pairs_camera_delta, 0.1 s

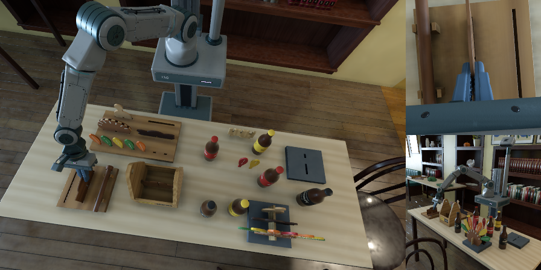R -467 170 792, -11 80 59, -99 -13 -1, 3. Base. Camera 887, 7 -45 -89

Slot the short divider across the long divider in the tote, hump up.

position x=+4 y=-7 z=-19 grip=-3 | base forward=+0 left=+0 turn_left=+0.0
